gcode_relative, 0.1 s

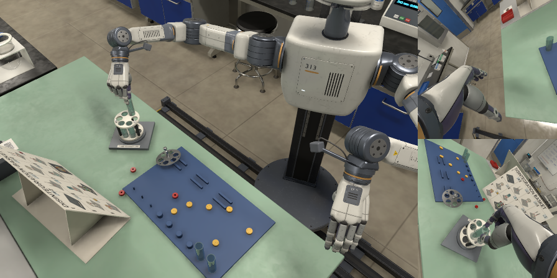R 307 -668 179, 7 1 -100, 94 33 7, 10, tips 15 30 124, 16 64 125, 7 45 62, -10 43 56, -22 42 51. L 608 112 230, 0 0 -100, -100 0 0, 96, tips 15 12 123, 21 -106 124, 4 -106 125, -13 -107 122, -28 -104 102. Base. Camera 1084 14 1008, -61 -28 -74, -37 93 -6

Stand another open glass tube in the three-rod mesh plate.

T1 G91 G1 X0.5 Y-0.9 Z-10.2 A0.0 B0.0 C0.0 S0.0
